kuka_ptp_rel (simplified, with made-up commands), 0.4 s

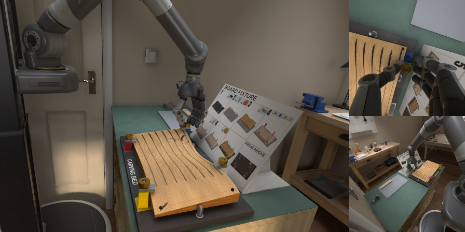R joints 42 43 15 95 -28 52 -36, 562 -303 108, 0 0 -100, 100 3 0, 33, tips 0 -30 176, 30 27 178, 0 27 178, -30 26 177. Torso joints 856. Base. Camera 71 -995 407, 49 81 -32, 87 -49 9

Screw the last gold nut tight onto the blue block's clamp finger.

PTP_REL {A1 6.90, A2 2.39, A3 10.32, A4 -1.08, A5 -10.94, A6 2.83, A7 -40.90}
GRIP(33.6)
SET_torso({t1 -1.4})
